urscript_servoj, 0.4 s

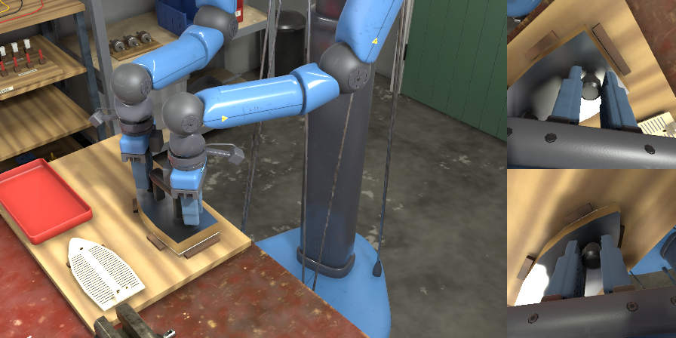R joints -6 -2 100 0 -98 -110, 423 -177 867, 0 0 -100, -89 -45 0, 23. L joints -32 15 79 0 -94 -31, 457 -23 867, 0 0 -100, 89 45 0, 24. Torso joints 785. Base. Camera 1129 570 1623, -67 -45 -59, -55 84 -1
servoj([-0.1120, -0.0324, 1.7371, -0.0001, -1.7023, -1.9213]) # right
rq_move(192) # right
servoj([-0.5644, 0.2538, 1.3804, 0.0010, -1.6360, -0.5429]) # left
rq_move(191) # left
set_torso([0.785])
set_base([0.000, 0.000, 0.0000])

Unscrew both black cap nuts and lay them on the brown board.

servoj([-0.1128, -0.0442, 1.7512, -0.0010, -1.7037, -1.4878]) # right
rq_move(151) # right
servoj([-0.5597, 0.2628, 1.3676, 0.0008, -1.6327, -0.9800]) # left
rq_move(150) # left
set_base([0.000, 0.000, -0.0002])
